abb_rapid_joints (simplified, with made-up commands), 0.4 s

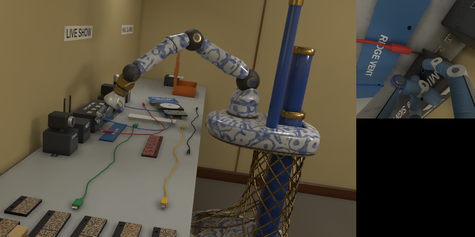R joints -16 56 22 73 -48 39 58, 673 278 47, 43 1 -90, 90 3 43, 32, tips 0 28 102, 19 11 147, -19 10 147. Torso joints 527. Base. Camera 254 1697 508, 7 -96 -27, -99 -10 12
MoveAbsJ [-15.8,55.8,22.2,72.6,-48.3,38.7,57.7], v10, fine, tool0;
g_MoveTo 31.7;
Set_thumb [0.0,28.4,102.1];
Set_index [19.0,10.8,146.6];
Set_middle [-18.7,10.2,146.7];
Set_torso [526.9];
Set_base [0.0,0.0,0.0];

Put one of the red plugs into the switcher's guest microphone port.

MoveAbsJ [-15.6,53.9,22.7,75.5,-48.4,38.1,57.0], v30, fine, tool0;
g_MoveTo 31.1;
Set_thumb [0.0,28.3,101.9];
Set_index [18.6,10.1,146.6];
Set_middle [-16.6,12.7,146.3];
Set_base [0.0,0.1,0.0];
